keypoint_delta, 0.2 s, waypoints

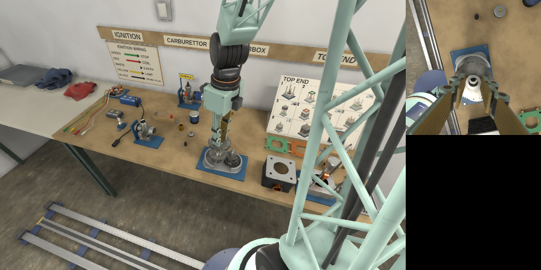R 69 504 483, 0 100 0, 61 0 79, 35. Base. Camera 669, 0 71 70, 100 0 0

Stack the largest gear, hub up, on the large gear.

R500505499521499528479499473 B500500500
